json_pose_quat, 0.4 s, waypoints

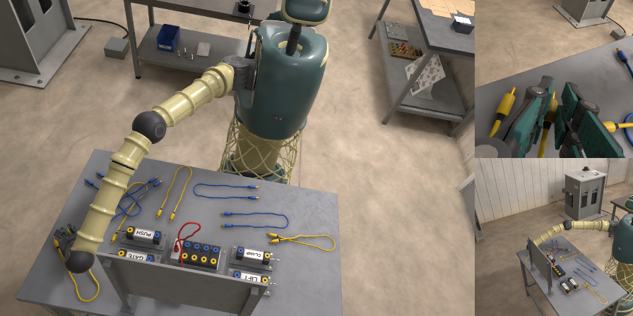R 782 -767 57, -62 -53 -59, -65 76 0, 13. Base. Camera 1301 -243 1299, -61 5 -79, -6 99 11
{"arm": {"position": [0.782, -0.767, 0.057], "rotation": [0.427, 0.311, -0.834, 0.157], "gripper": 0.013}, "base": [0.000, 0.000, 0.000]}

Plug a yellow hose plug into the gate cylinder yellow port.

{"arm": {"position": [0.793, -0.709, 0.091], "rotation": [0.220, 0.337, -0.912, 0.080], "gripper": 0.007}}
